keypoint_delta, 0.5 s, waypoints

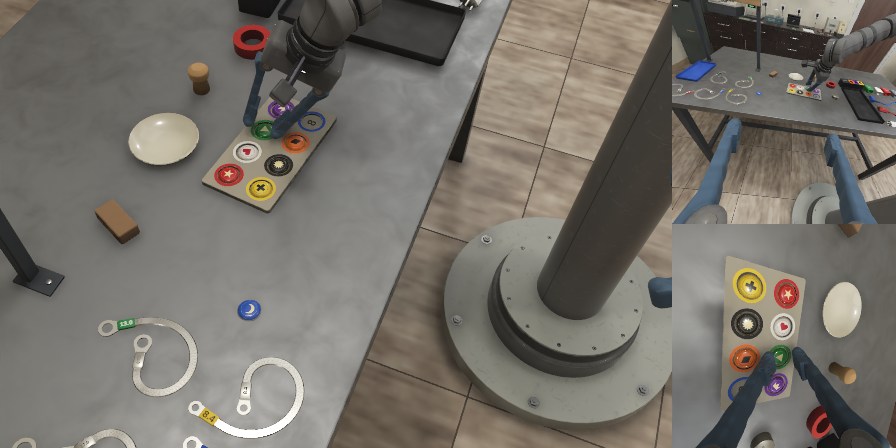R -91 745 710, -42 91 7, -89 -42 16, 26. L 326 544 377, -82 46 35, 39 -1 92, 124. Camera 776, 1 82 58, 100 -1 0

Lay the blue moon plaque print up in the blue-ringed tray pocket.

R475487329504501472507502430
